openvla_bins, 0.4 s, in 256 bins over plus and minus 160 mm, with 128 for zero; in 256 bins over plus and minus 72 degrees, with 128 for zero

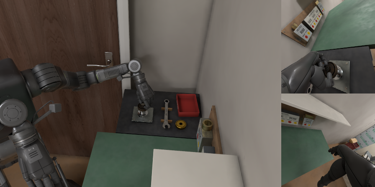R -255 244 740, -1 74 67, 57 56 -60, 96, tips 15 -12 123, 21 106 124, 4 106 125, -13 107 122, -28 104 102. L 14 67 1387, 0 74 68, -52 -58 63, 14, tips 17 -27 107, 17 -67 108, 6 -43 74, -10 -41 66, -22 -40 58. Base. Camera 1059, 0 -74 -68

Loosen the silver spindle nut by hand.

128 128 128 128 128 128 255 128 128 128 128 128 128 128 128 128 128 128 128 128 128 128 127 130 126 128 190 185 37 128 128 128 128 128 128 128 128 128 128 128 128 129 129 130 128 128 128
